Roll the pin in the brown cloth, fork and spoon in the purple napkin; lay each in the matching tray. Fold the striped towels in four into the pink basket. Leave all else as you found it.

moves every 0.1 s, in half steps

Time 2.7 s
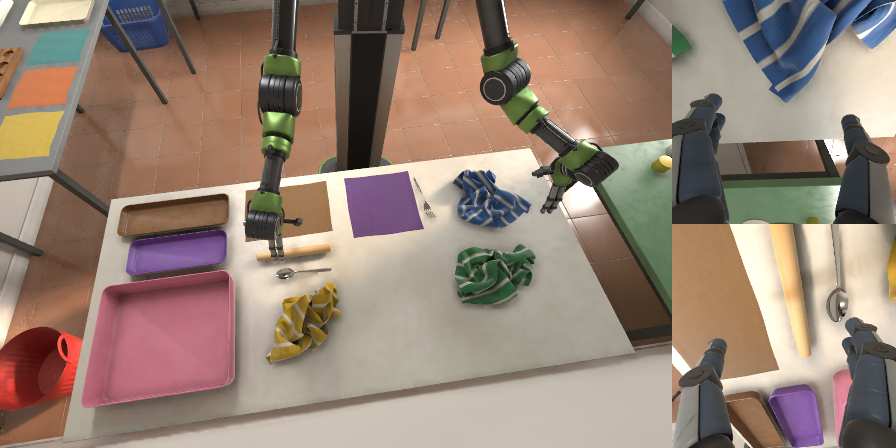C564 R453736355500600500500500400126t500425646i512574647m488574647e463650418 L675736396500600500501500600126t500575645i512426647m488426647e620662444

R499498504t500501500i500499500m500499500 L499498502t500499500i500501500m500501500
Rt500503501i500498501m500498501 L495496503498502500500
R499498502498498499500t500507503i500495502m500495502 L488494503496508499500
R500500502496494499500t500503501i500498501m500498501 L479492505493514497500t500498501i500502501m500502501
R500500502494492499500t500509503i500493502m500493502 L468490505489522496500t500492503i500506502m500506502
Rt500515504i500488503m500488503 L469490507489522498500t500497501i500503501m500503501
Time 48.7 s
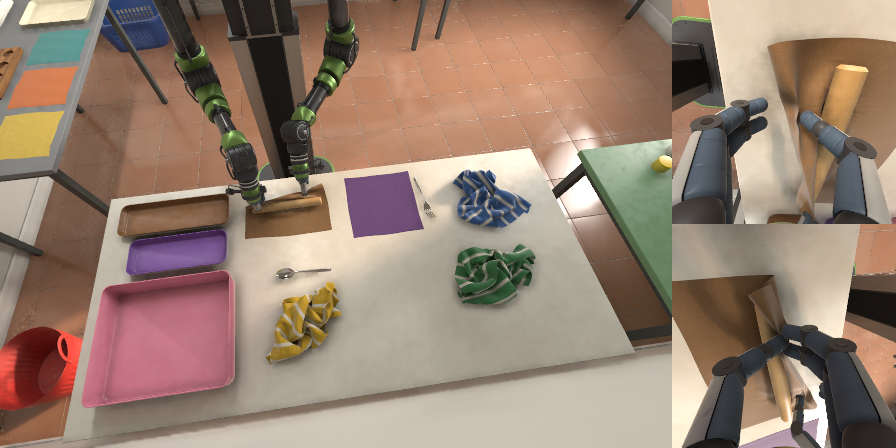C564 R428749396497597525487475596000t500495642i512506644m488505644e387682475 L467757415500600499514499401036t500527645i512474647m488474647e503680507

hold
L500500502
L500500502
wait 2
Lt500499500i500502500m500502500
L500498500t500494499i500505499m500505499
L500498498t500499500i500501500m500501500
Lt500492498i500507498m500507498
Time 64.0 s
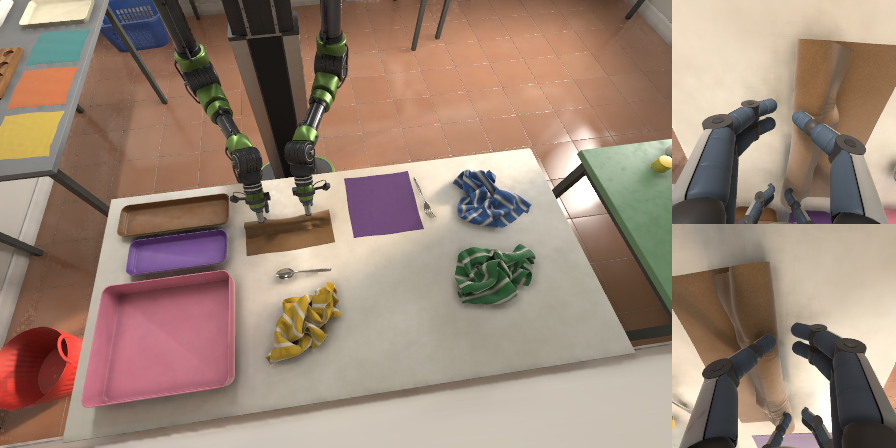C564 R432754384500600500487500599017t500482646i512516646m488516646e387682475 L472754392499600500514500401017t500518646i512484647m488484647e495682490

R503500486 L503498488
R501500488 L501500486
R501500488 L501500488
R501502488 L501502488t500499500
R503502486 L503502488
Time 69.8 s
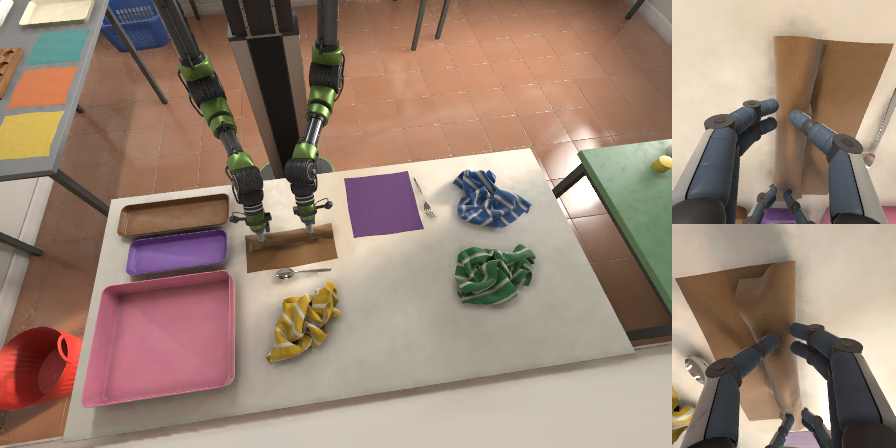C564 R435753365500600500487500599011t500486645i512514647m488514647e395679458 L475752372501600499513499401012t500514645i512486646m488485646e491680473

R500500502t500499500 L500498502
hold
hold
Lt500501500
Rt500498501
Lt500502500
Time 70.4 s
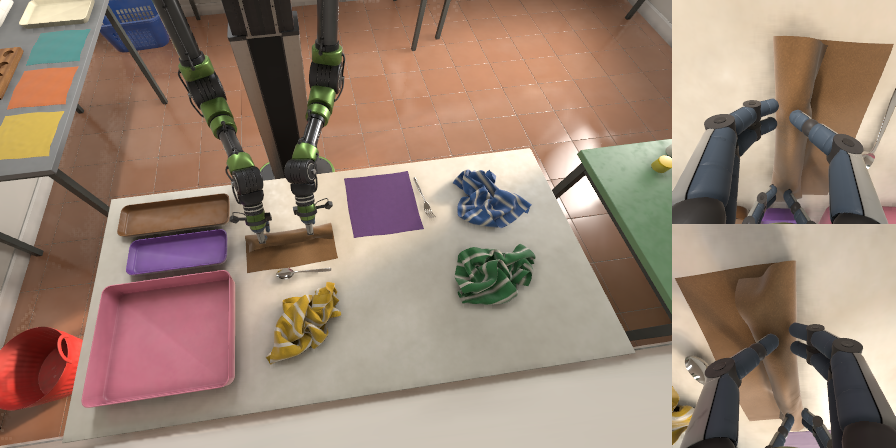C564 R435753365499600500487500599011t500485645i512514647m488514647e395679458 L475752372501600499513499401012t500515645i512486646m488485646e491680473

L500500502
R500500498 L500502498t500501501
R501500494 L501502492
R501502490 L501502490
R501502488 L503502488
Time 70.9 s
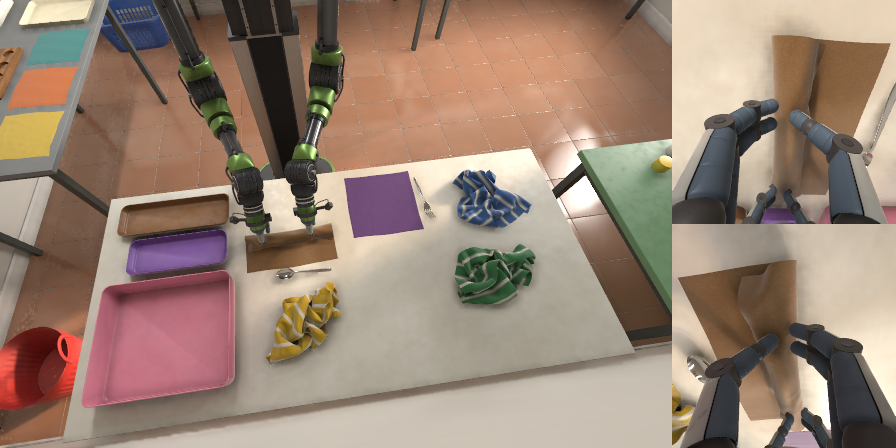C564 R435752364499600500487500599012t500485646i512514647m488514647e396679457 L475752372501600499513499401012t500514645i512486646m488485646e491679472

R501502486 L503502488
R501502486 L503502488
R501502488 L501502488
R501500488t500499500 L501502490
R501500490 L501502490
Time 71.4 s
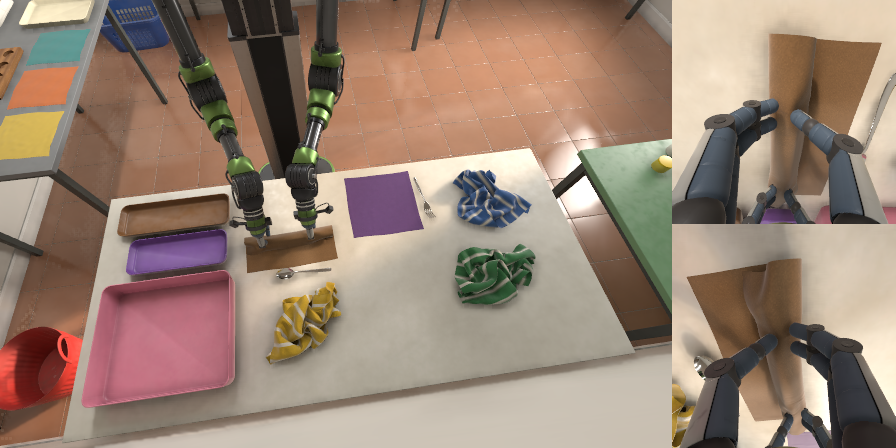C564 R436753361499600500487500599013t500484646i512514647m488514647e397678455 L475753369501600499514499401013t500516646i512486646m488485646e490679469

R503498488 L501500488
R503498488t500501500 L501498488
R503498488 L501498488
R501498490 L501498488t500499499
R501498488 L501498488
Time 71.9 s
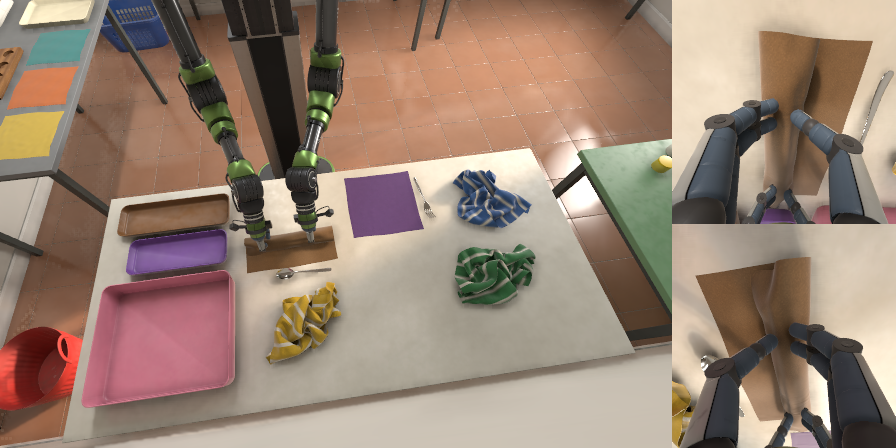C564 R436753358499600500487500599012t500485646i512514647m488514647e398677452 L476753365501600499514499401013t500516646i512486646m488485646e490678466

R501498488 L503498488
R501498490 L501498492
L502498496
hold
hold
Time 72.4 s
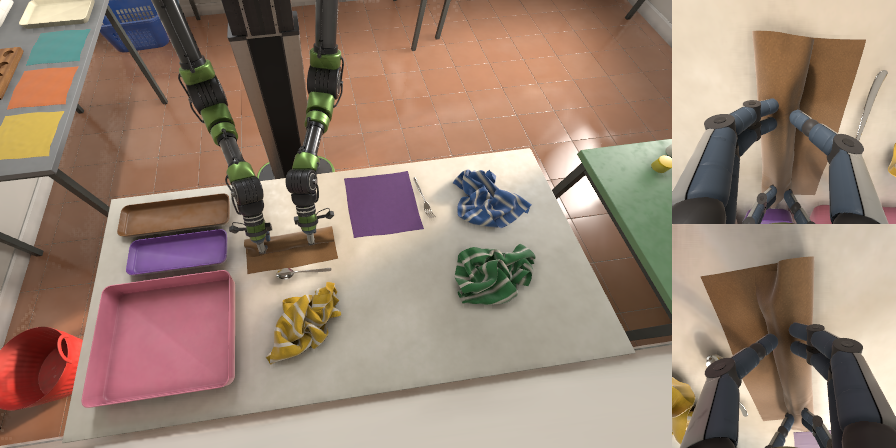C564 R436753356499600500487500599012t500485646i512514647m488514647e398677450 L476753364501600499513499401012t500515645i512486646m488485646e490677464

hold
R502500498 L500500498i500501500
R501500494 L501502494
R501500490 L501502490
R501500488 L501500488
R503500488 L501500488
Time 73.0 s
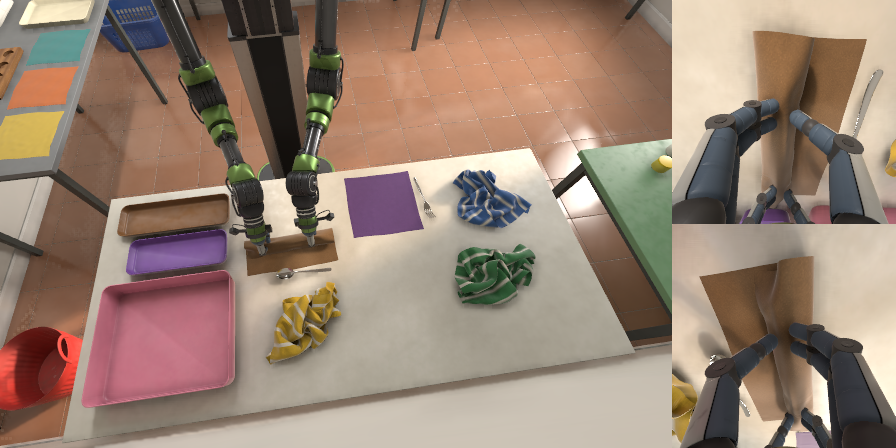C564 R437753354499600500487500599012t500485646i512514647m488514647e399676448 L476753362501600499514499401012t500515645i512486646m488485646e489677463

R503498488 L501500490
R501500490m500500499 L503500490
R501498490 L503498490
R501498490 L503498488
R501498488 L501500488
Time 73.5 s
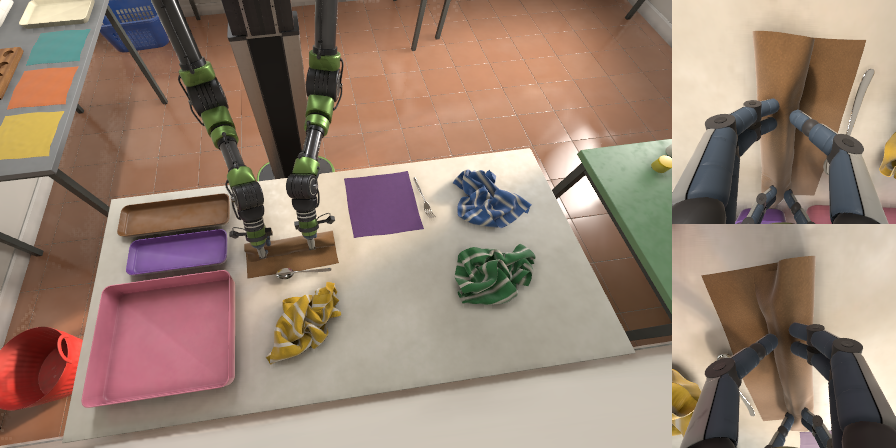C564 R437753352499600500487500599012t500485646i512514647m488514646e400675446 L477753359501600499513499401012t500515645i512486646m488485646e489676460

R501500490 L501500490
R501500490 L501500490
R501498490m500500501 L501498490i500500501
R501498490 L501498490
R501498492 L501500492
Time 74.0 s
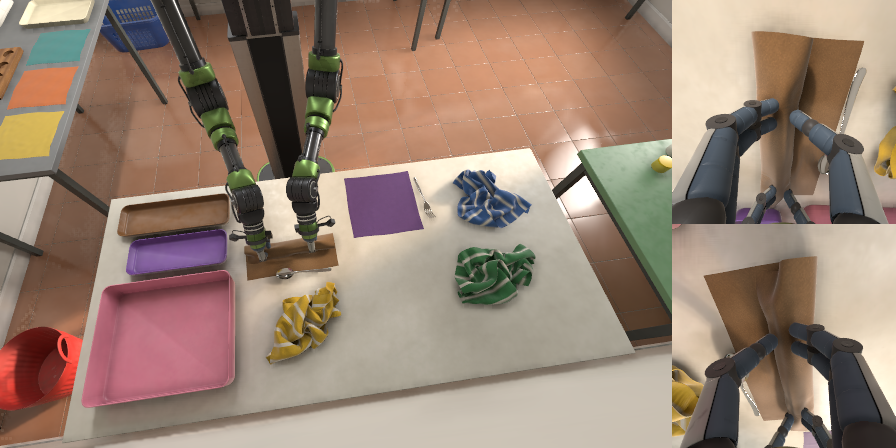C564 R437753349499600500487500599013t500485646i512514647m488515647e401674443 L477753357501600499514499401012t500515645i512486647m488485646e489675457

Rm500499500
hold
L500500502
Rm500499500
Li500500499
Rt500499500i500501500m500500499 Lt500501500i500498499m500499500
R500498504498500500500m500501500 L500498504
R501494506496500498500t500497500i500503500m500504500 L499496506498502500500t500504500i500495500m500497500
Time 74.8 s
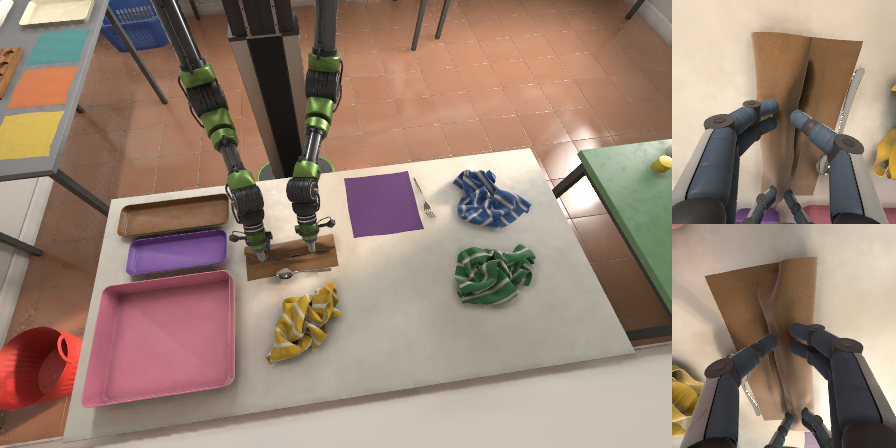C564 R437753349499600500487500599013t500484646i512515647m488514646e401674443 L477753356501600499514499401014t500516645i512485646m488485647e489674456

R499492506i500503500 L499492506496502500500
R499490506494498499500t500495500i500505500m500506500 L499490508494500501500t500505500i500495500m500495500
R499492506494498499500m500504500 L499490506494500501500
R501494506492500499500t500494500i500507500m500506500 L501494506494500501500t500506500i500495500m500494500
R500498504492500499500i500505500 L500496502494500501500
